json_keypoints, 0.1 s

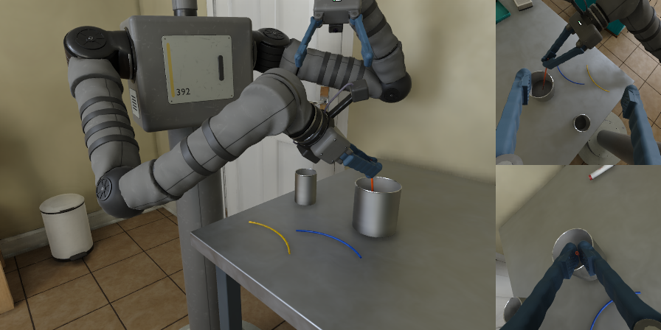R 519 171 1005, 3 83 -56, 92 -24 -31, 1. L 380 191 1197, 50 -47 -73, -67 -74 1, 124. Camera 936 -295 1215, -84 43 -32, 46 89 -3
{"right": {"points": [516.3, 71.5, 1071.7, 509.8, 173.6, 1008.1, 529.2, 168.6, 1001.5]}, "left": {"points": [319.9, 247.0, 1284.3, 331.0, 137.8, 1197.5, 428.1, 244.1, 1195.6]}}

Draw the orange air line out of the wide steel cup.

{"right": {"points": [517.5, 68.7, 1124.7, 511.2, 170.7, 1061.0, 529.9, 165.9, 1054.7]}}
